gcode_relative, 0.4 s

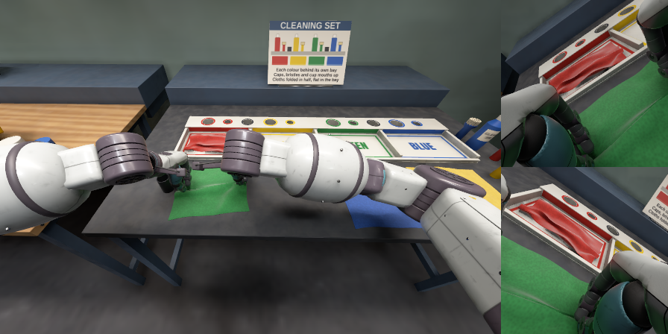R 626 34 43, 1 0 -100, 100 -2 1, 0, tips 20 55 150, 30 66 153, 6 69 153. L 609 218 42, 0 0 -100, -100 1 0, 3, tips 21 -47 152, 30 -70 154, 6 -69 154. Base. Head 0 46. Camera 241 0 502, 70 0 -72, 0 -100 0

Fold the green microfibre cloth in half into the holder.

T2 G91 G1 X0.0 Y0.3 Z-5.1 A0.0 B0.0 C0.0 S12.2
T2 M100 (thumb) 0.9 3.8 0.0
T2 M100 (index) -0.1 -3.5 0.0
T2 M100 (middle) 0.0 -4.5 -0.3
